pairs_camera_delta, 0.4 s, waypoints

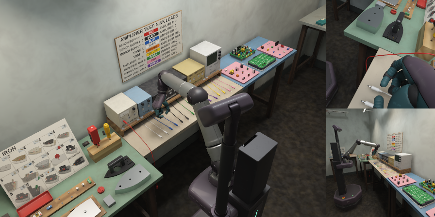R 11 46 1746, 36 81 46, -72 56 -41, 8, tips 18 31 106, 18 63 108, 6 44 74, -10 40 66, -21 39 59. Base. Camera 2113, -6 -76 -65

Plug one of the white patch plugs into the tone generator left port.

position x=-11 y=+57 z=+73 rotation rx=+0.0 ry=-0.2 rz=+0.0 grip=-1 thumb thumb_x=+0 thumb_y=+0 thumb_z=+0 index index_x=+0 index_y=+0 index_z=+0 middle middle_x=+0 middle_y=+0 middle_z=+0 ring ring_x=+0 ring_y=+0 ring_z=+0 little little_x=+0 little_y=+0 little_z=+0 | base forward=+0 left=+0 turn_left=+0.0
